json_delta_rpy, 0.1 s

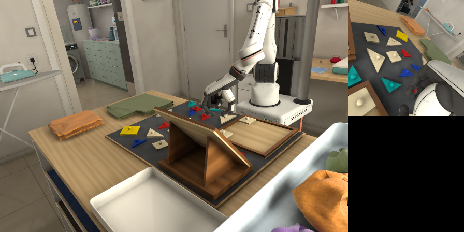R 529 84 57, -2 1 -100, 48 -88 -2, 11, tips 25 44 154, 25 90 156, 9 61 105, -14 57 94, -31 55 84. Base. Camera 1251 775 510, -53 -75 -40, -79 61 -10

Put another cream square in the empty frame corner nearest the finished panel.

{"arm": {"position": {"x": 18.8, "y": -11.4, "z": -0.5}, "rotation": {"roll": 0.1, "pitch": -0.1, "yaw": 0.7}}}
